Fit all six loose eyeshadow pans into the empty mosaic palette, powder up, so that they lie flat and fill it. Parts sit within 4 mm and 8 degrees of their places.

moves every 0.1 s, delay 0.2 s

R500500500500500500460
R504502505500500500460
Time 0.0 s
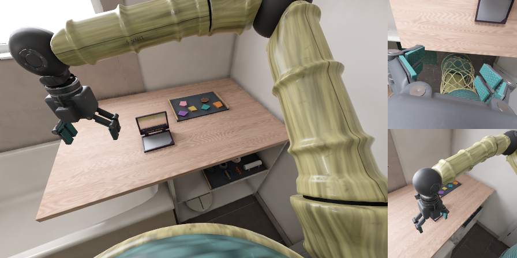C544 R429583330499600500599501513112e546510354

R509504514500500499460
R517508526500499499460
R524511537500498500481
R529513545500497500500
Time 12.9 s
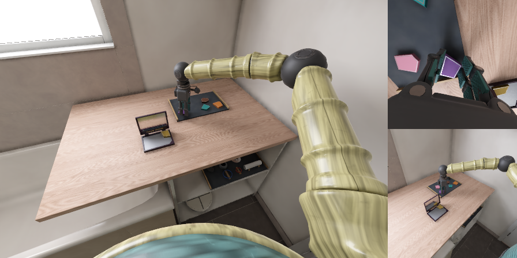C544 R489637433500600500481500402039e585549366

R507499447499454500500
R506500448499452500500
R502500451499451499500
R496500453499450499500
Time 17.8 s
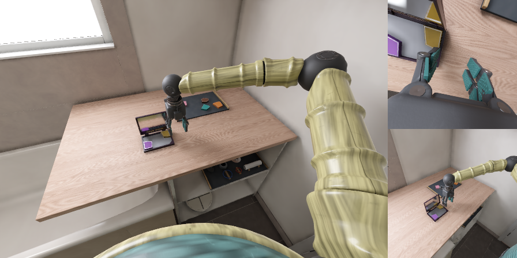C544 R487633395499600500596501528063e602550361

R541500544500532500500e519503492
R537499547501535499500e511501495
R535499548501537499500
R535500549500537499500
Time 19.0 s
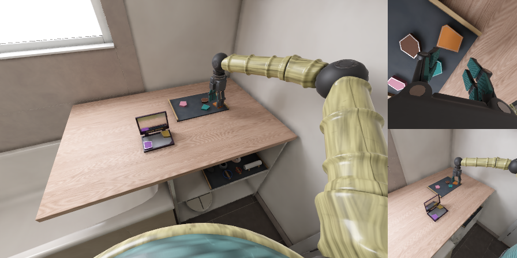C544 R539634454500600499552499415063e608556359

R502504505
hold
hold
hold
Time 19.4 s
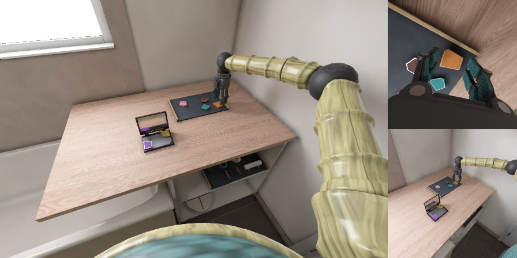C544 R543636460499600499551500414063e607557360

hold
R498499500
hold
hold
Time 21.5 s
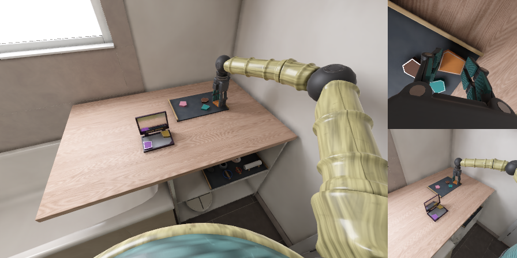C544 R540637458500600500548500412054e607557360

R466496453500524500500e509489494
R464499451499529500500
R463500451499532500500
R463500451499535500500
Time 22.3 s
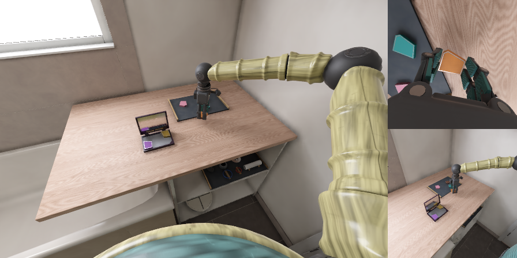C544 R510634418500600501462501407054e609544356

R460500454500536500500e480488505
R457500458500534500500
R452500465499531500500
R446499472499527500500
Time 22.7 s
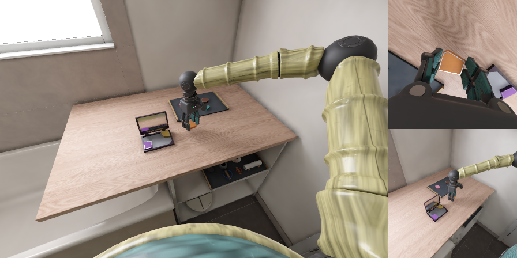C544 R493635398500600501420501440054e599538358

R443500479500523500500
R442500485500516501500
R441500487500507501500e449502510
R444500489e451504508
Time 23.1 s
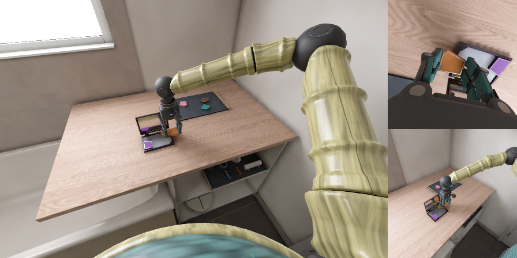C544 R472635389501600500405500469054e584534362

R450501490e455504505
R462503492
R478507495
R490507498
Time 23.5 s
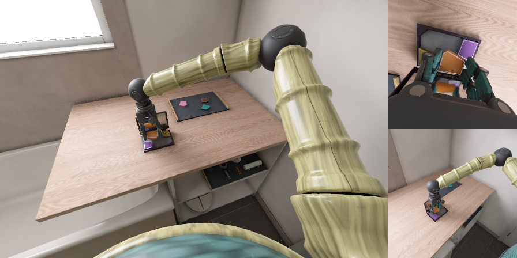C544 R447635384500600499404500472054e558535366

hold
hold
hold
hold
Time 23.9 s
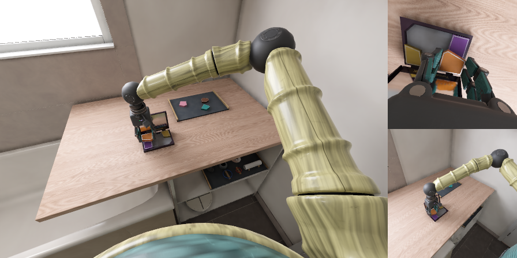C544 R444637383500600500404500472054e556536366

hold
R501500501
hold
R501500500
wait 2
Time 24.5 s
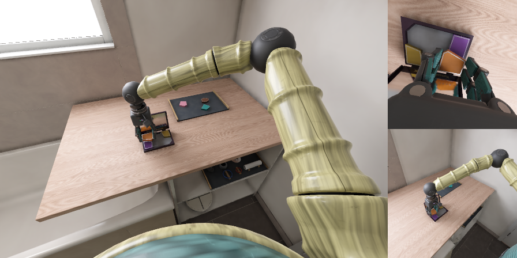C544 R445637384500600500404500472054e556536366

R495493497
R489488493
R475490485
R462496478
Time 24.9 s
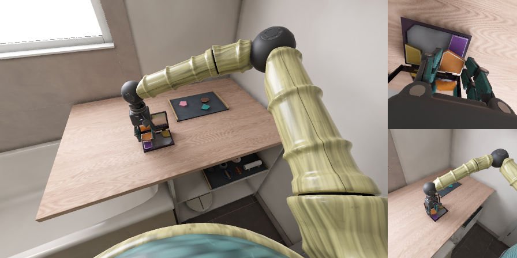C544 R443635382500600500404499472054e554535366

R455500474
R454502473
R461508477
R472516483
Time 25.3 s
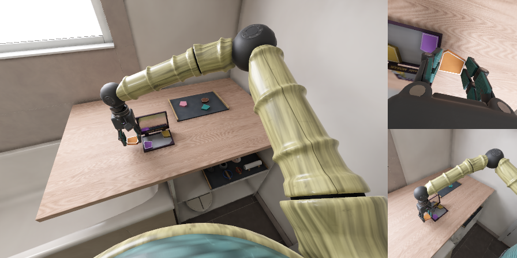C544 R427634373500600499404500472054e542534365

R485518492
R495515497
R500510499
R501507500501500500500
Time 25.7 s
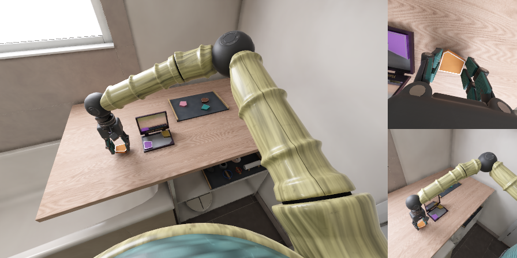C544 R416640367500600499404500472054e529538364

R501505501
R500503500
hold
hold
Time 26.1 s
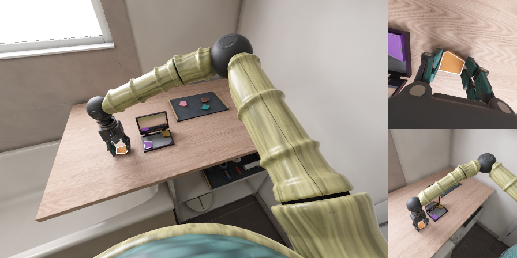C544 R417643367500600500404500472054e528539364

hold
R500500500500500500510
R500500500500500500508
hold
hold
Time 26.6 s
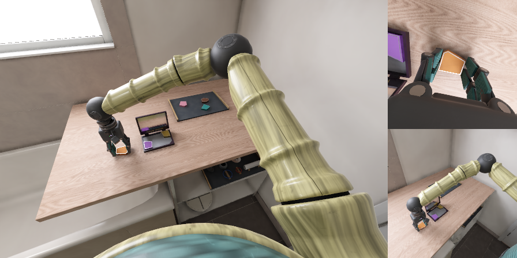C544 R416643367500600500404500472064e528540364

R500495500
R500487500
R501482496
R503482490
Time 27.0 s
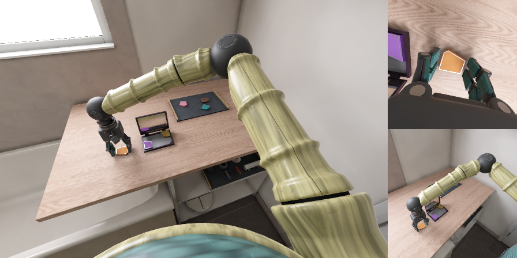C544 R416642367500600500404500472062e528538364

R503489489
R502499493
R501506496
hold
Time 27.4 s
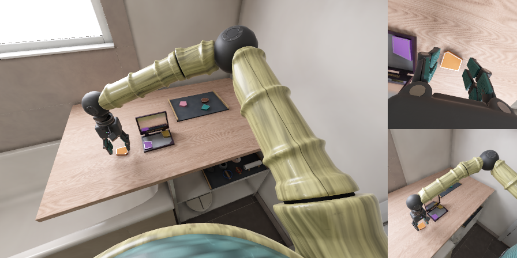C544 R417636364500600501404500472062e530535363

hold
hold
R499509499500501500500
R499517498
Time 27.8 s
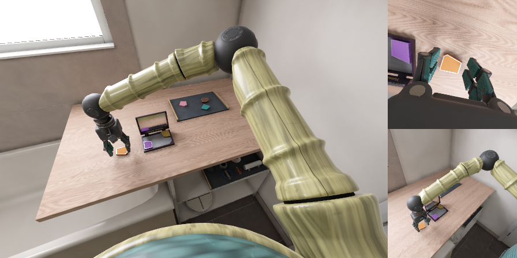C544 R418637363500600500404500472062e530535363

R499516498
R500511499
R500505500
hold
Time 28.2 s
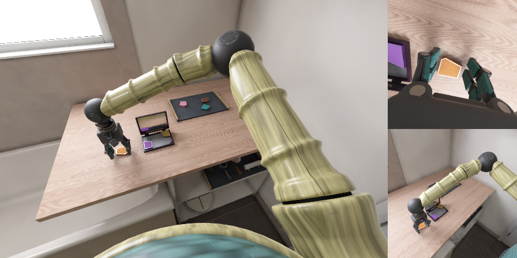C544 R417643363500600500404500473062e528538363

R500500500
hold
R500500500500500500460
R500500500500500500460
R500500499500500500460
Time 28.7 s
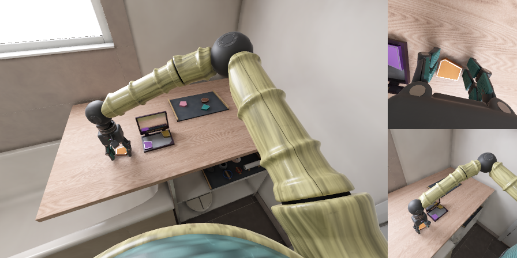C544 R417644363500600500404500473062e528538364

R500500500500500500490
R500498500500500500490
R500489500500500500490
R502480501
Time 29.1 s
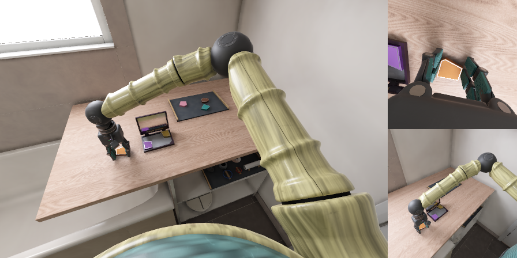C544 R417644363500600500404500473052e528538364

R515478510
R530481520
R542489527499500500500e544498506
R546496529
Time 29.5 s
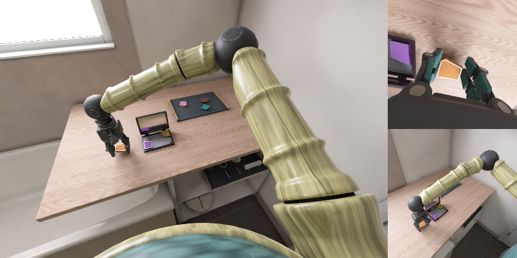C544 R422636366500600501404500473052e536533364

R542500528
R535502523
R523505515
R512507508
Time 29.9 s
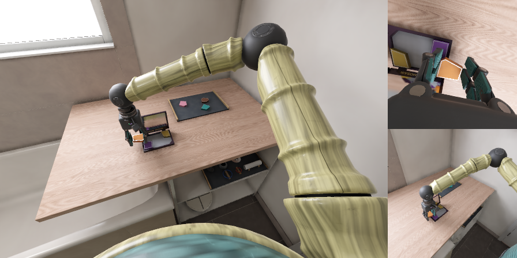C544 R440635378499600500404499473052e554534365

R504506503
R501502501
hold
hold
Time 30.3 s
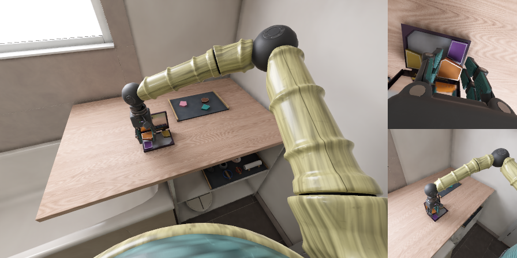C544 R445637381500600500404500473052e556535366

R499503502
R499506504
R499508503
R499507501
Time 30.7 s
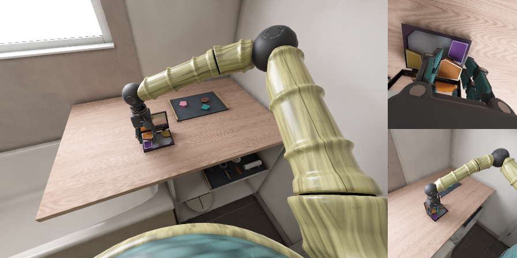C544 R445638382500600500404500473052e556536366

R499504499
R499502499
R500503499
R500504499
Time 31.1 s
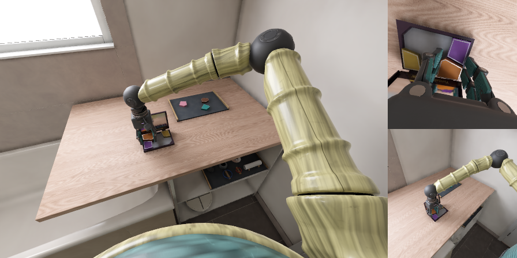C544 R445641382500600500404500473052e555537366

R500504500
R500503500
hold
hold
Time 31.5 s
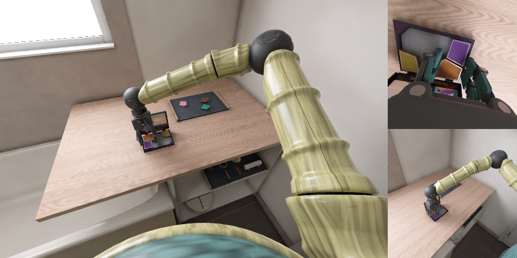C544 R445642382500600500404500473052e555538367

R499500500500499500510
R499500500500499500506
hold
hold
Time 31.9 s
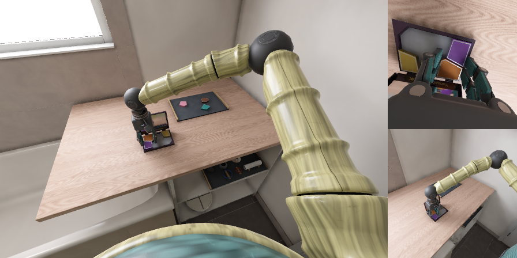C544 R445643382500600500404500472059e555538367

R500498499
R500489499
R500477500
R500462500
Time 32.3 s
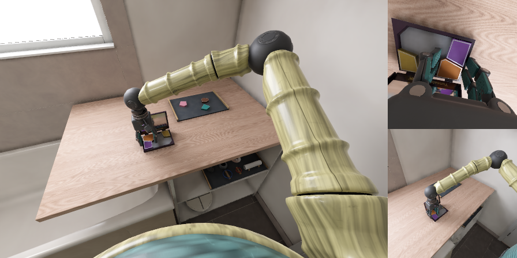C544 R445642382500600500404500472058e555537366

R500450500
R500443500500502500500
R500442500
R502442504499503500500
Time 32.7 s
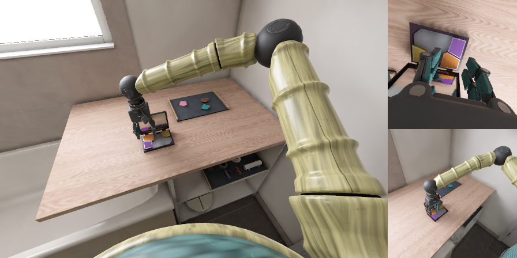C544 R445624382499600500404500472058e559527363

R506448512499504499500e509482491
R515468530500505499500e512494497
R523489546500506500500
R527500555500506500500
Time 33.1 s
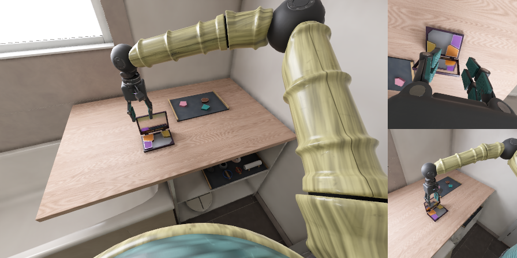C544 R446602385500600500403500476058e561519359

R527502554500506500500
R527500554500507500500
R527500554501507500500
R527501554501507500500
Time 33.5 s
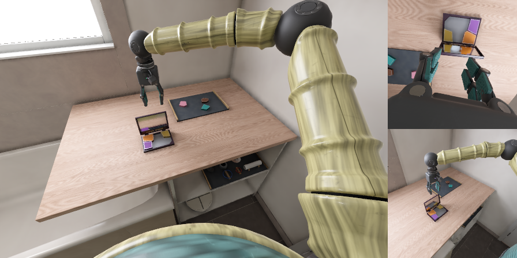C544 R459599409500600499401499487058e568524361

R527501554501507499500
R527500554501507499500
R526501554501507500500
R527502554501506500500
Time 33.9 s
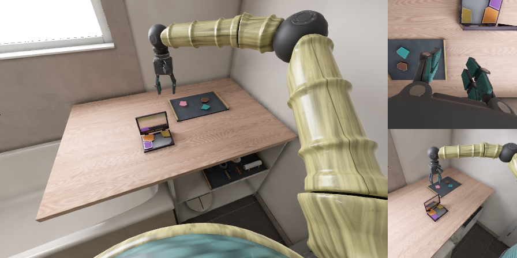C544 R471599433500600499400500497058e568529363

R526504552501506500500
R520520542501506499500
R513538529501505499500
R506553515501504500500
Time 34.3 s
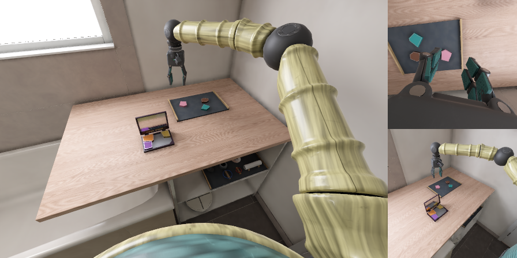C544 R483601455499600499400499507058e562538366

R502558505501503500500
R500554500
R499545499501501500500
R499531499
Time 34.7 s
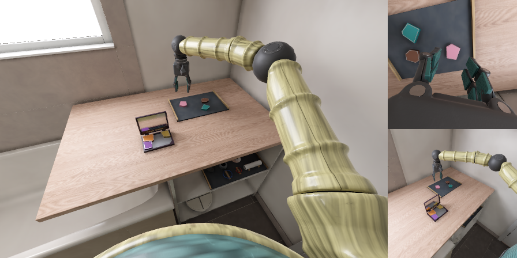C544 R486623461500600499401500512058e561550369

R500519499
R500508500
R500502500
hold
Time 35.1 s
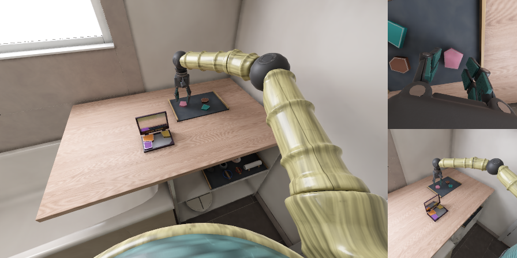C544 R485636461500600500401500513058e561554370

hold
R499508499
R499515498
R499516499500501500500
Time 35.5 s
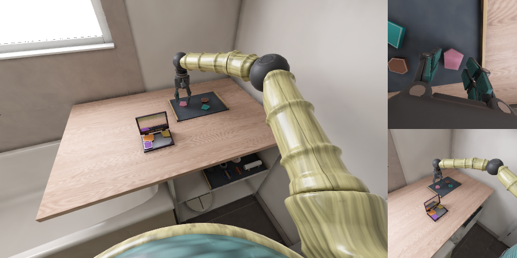C544 R485637461500600500401500513058e561555370

R500511500
R500505499
hold
hold
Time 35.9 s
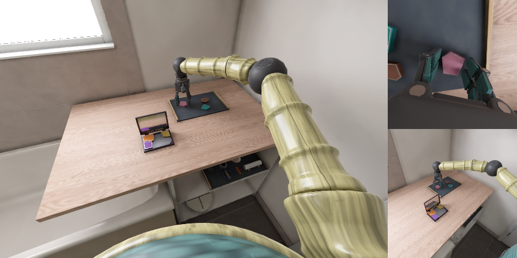C544 R485642461500600500401500514058e561557371

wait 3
R499500500500500500460
R499500500500500500460
R500500500500500500460
R500499500500500500460
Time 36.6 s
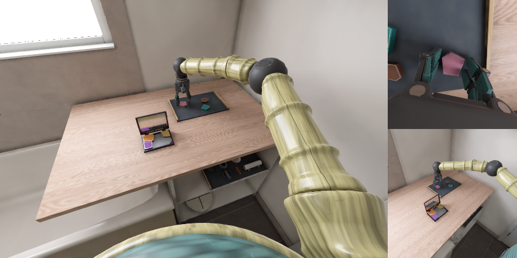C544 R485642461500600500401500514058e561557371

R500499500500500500490
R500499500500500500490
R500494499500500500490
R500484498
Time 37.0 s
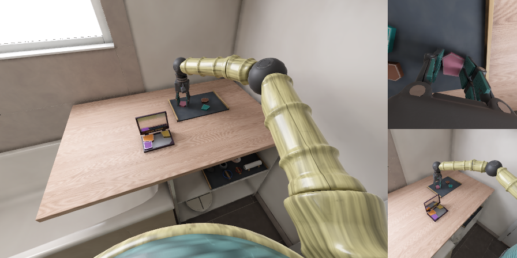C544 R485642461500600500401500514047e561557371

R501480486500498500500
R503485467500496500500
R506491451500495500500
R508496444499494500500
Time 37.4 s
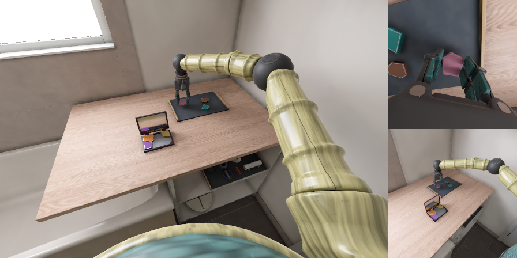C544 R486636454500600501401500511047e568550369

R507499441499492500500
R507500440499491500500
R507500440499491499500
R507500440498491499500e529491489
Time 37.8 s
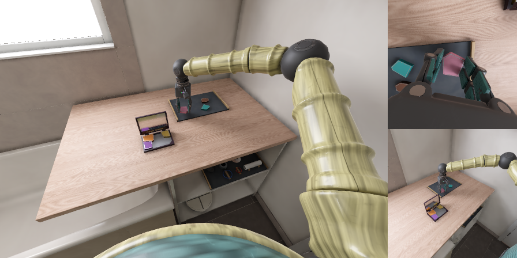C544 R489635429500600501400500500047e585541364

R505500441498490500500
R503501440499491500500
R491500445499492500500
R472500453499493500500
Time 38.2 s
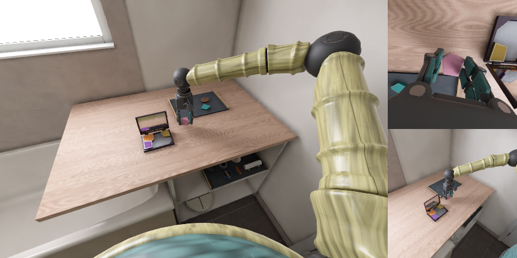C544 R491634403500600501401500486047e596536359

R456501469499494499500
R446501484
R445501493
R450501498500499501500
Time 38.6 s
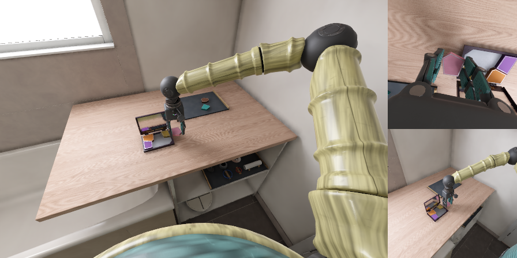C544 R477634389500600500402500478047e589533360

R463503499e467509508
R479507499
R490507500
hold
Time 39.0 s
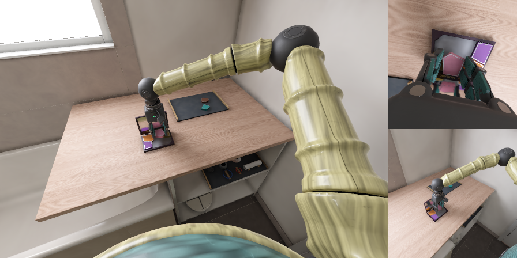C544 R458636388500600500403500477047e570535365

hold
hold
R500503500
R499506500500499500500
R499507500
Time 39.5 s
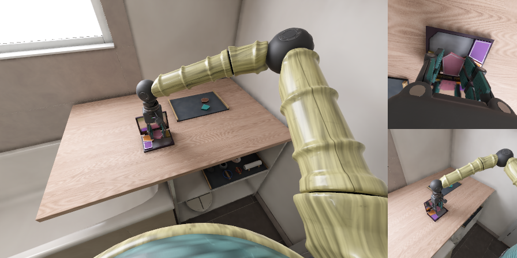C544 R457637388500600500403500477047e567537366

R499506500500499500500
R499504501
R499502502
R499501502
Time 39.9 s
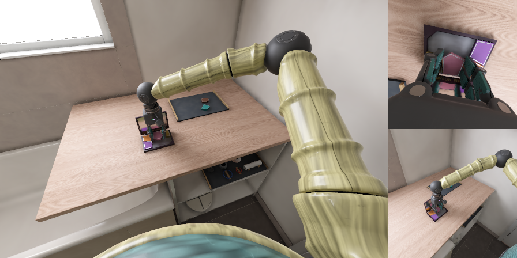C544 R456640388500600500403500476047e566538366

R499500502
R499500501
R500501501
R500501500
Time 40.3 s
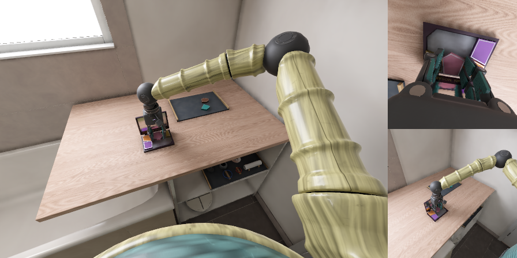C544 R456641389500600500403500475047e566539366

hold
hold
R500500500500500500510
R500500500500500500507
hold
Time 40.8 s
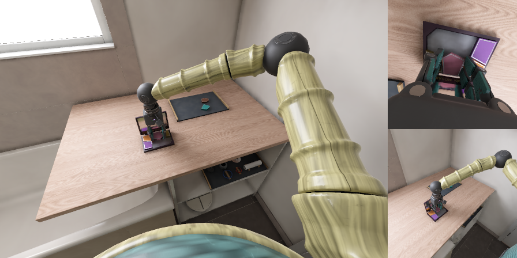C544 R456641389500600500403500475047e566539366

hold
R500494500
R500485500
R511480501
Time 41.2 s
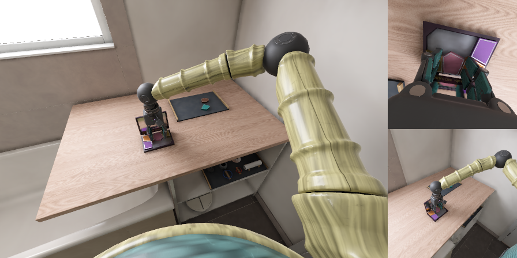C544 R456641389500600500403500475054e566539366

R530483504
R547489507
R555495509
R555499512500501500500
